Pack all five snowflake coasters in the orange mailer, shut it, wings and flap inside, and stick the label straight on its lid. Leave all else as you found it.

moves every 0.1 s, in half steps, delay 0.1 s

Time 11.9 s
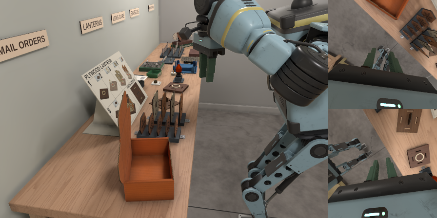C527 R548577544489598482413500549021e594548615 L530557417500600500468500595036e570537360

B516538535
B516539535
B516539534
B516538534
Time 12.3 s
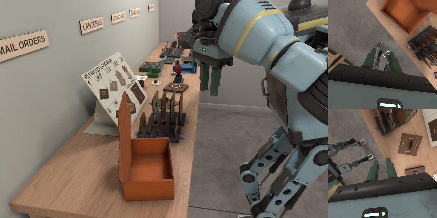C527 R533577519492598481408500540021e571548594 L528557390500600500459500591036e574537338

B515537534
B515535532
B514533530
B514532528
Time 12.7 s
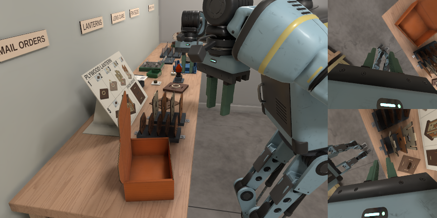C527 R521577493494598480405500530021e551548572 L529557364500600500450500586036e580537317

B513529526
B511526524
B509523521
B508519518
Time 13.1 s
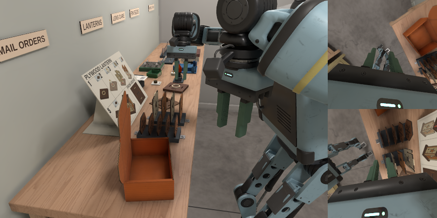C527 R513577471495598480403500523021e537548553 L531557344500600500443500582036e586537301

B507515514
B505511510
B504507506
B502503503
